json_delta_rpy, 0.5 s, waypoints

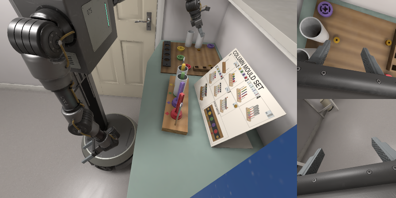R 16 -327 587, -71 -60 -37, -47 79 -39, 110. L 644 548 1028, 50 7 -86, 13 -99 0, 71. Base. Camera 447 -599 1487, -11 66 -74, 98 18 2

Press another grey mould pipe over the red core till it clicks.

{"right": {"position": {"x": -0.1, "y": -0.2, "z": -0.1}}, "left": {"position": {"x": 25.1, "y": 100.5, "z": -13.9}, "rotation": {"roll": 0.8, "pitch": -4.7, "yaw": 12.2}}}
